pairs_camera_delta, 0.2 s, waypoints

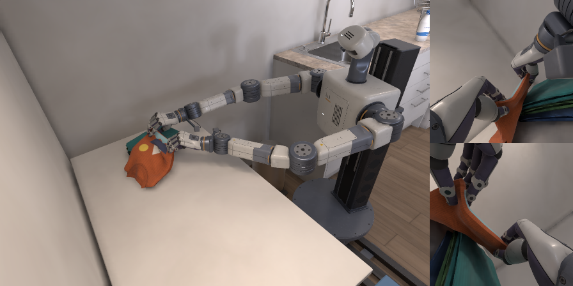R -288 -41 1227, -75 62 23, -43 -19 -88, 3, tips 16 34 126, 22 52 126, 3 52 127, -13 47 122, -28 49 110. L -186 17 1155, -78 46 41, 62 65 44, 4, tips 16 -34 126, 21 -53 127, 4 -53 126, -13 -48 122, -28 -49 109. Base. Camera 1567, -8 -80 -59

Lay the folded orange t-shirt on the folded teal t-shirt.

R: position x=-3 y=-8 z=+15 rotation rx=+0.1 ry=+1.2 rz=+0.9 grip=-3 thumb thumb_x=+1 thumb_y=+24 thumb_z=-8 index index_x=-2 index_y=-15 index_z=-6 middle middle_x=+1 middle_y=-8 middle_z=-4 ring ring_x=+0 ring_y=+0 ring_z=+0 little little_x=+0 little_y=+0 little_z=+0 | L: position x=-4 y=-8 z=+14 rotation rx=+0.1 ry=+0.8 rz=+0.6 grip=-4 thumb thumb_x=+2 thumb_y=-24 thumb_z=-9 index index_x=-1 index_y=+14 index_z=-5 middle middle_x=+0 middle_y=+6 middle_z=-3 ring ring_x=+0 ring_y=+2 ring_z=-1 little little_x=+0 little_y=-1 little_z=+0 | base forward=+0 left=+0 turn_left=+0.0
